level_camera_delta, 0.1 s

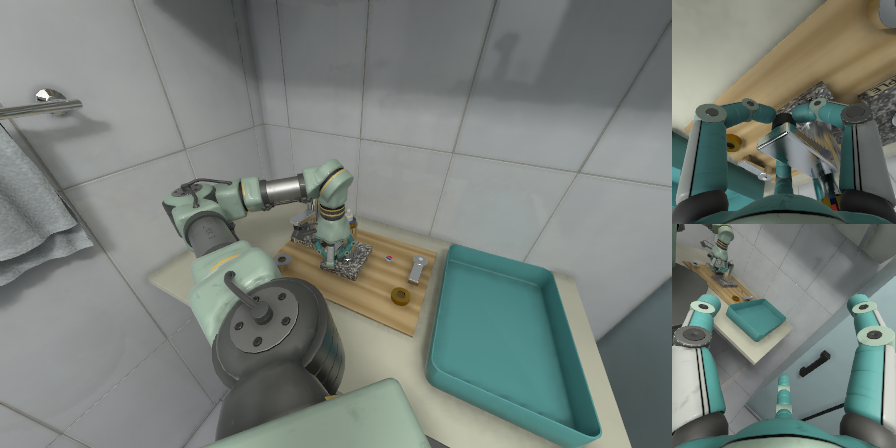R 362 171 -279, 3 7 100, 100 -7 -3, 142, tips 0 -82 147, 71 41 147, -71 41 147. L -7 476 499, 0 100 0, -83 0 56, 21, tips 0 18 132, 16 -9 131, -16 -10 132. Base. Head 72 35. Camera 576, 0 58 81, 100 -1 0

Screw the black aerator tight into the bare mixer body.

R500500500500500500500 L500501500500502500497t500499500i499501500m501501500 B500500500
